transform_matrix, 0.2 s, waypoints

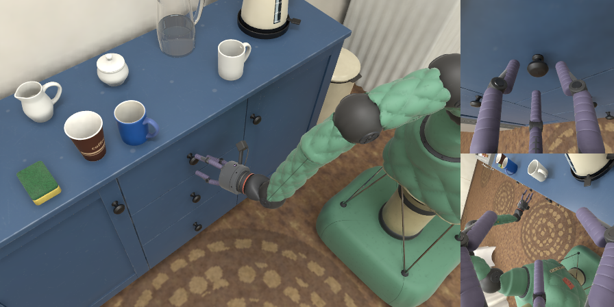R 461 -41 578, 25 81 -53, 85 -45 -28, 102. L 468 640 96, 94 24 -24, 17 -94 -28, 54. Camera -70 1036 1075, 43 -40 -81, -65 -76 4
right matrix: 0.466 0.848 0.252 0.461 0.380 -0.449 0.809 -0.041 0.799 -0.282 -0.531 0.578; gripper: 0.102
left matrix: 0.294 0.170 0.941 0.468 -0.223 -0.945 0.240 0.640 0.930 -0.280 -0.240 0.096; gripper: 0.054

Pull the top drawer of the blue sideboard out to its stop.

right matrix: 0.466 0.848 0.252 0.461 0.379 -0.449 0.809 -0.041 0.800 -0.281 -0.530 0.578
left matrix: 0.294 0.172 0.940 0.493 -0.224 -0.944 0.242 0.649 0.929 -0.282 -0.239 0.088
